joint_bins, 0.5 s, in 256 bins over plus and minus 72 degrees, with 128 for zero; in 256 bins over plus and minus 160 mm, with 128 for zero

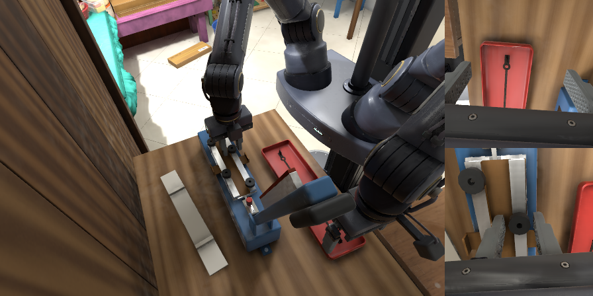R joints -29 48 3 88 -23 57 141, 462 24 103, 0 0 -100, -100 9 0, 33. L joints 25 13 5 109 -25 54 -104, 378 372 133, 0 0 -100, 99 -13 0, 110. Torso joints 512. Base. Camera 658 457 666, -24 -60 -76, -88 47 -10

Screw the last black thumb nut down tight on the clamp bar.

143 130 152 128 108 135 36 76 128 128 128 128 128 128 128 255 128 128 128 128
